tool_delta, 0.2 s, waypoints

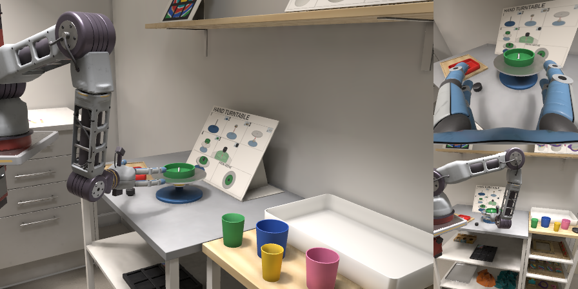R -233 400 1273, 41 14 90, 91 3 -42, 126, tips 18 -74 147, 18 74 147, -18 74 147, -18 -74 147. Base. Camera 523, 0 24 97, 100 -1 0

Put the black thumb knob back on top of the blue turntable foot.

R540482505533470483500t500500500i500500500m500500500r500500500 B500500500
